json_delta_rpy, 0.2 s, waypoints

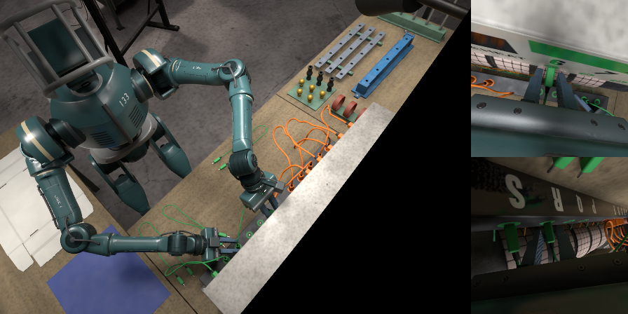R 620 58 73, 49 70 -52, -82 58 0, 23. L 667 191 268, 50 5 -86, 10 -99 1, 23. Base. Camera 878 -32 1134, -43 26 -86, 65 76 -9

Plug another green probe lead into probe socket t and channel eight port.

{"right": {"position": {"x": -8.1, "y": -10.1, "z": 11.0}, "rotation": {"roll": -0.6, "pitch": -0.8, "yaw": 0.5}}, "left": {"position": {"x": -16.0, "y": -2.5, "z": 14.1}, "rotation": {"roll": -0.1, "pitch": 0.7, "yaw": 0.0}}, "base": {"forward": 0.1, "left": 0.0, "turn_left": 0.0}}
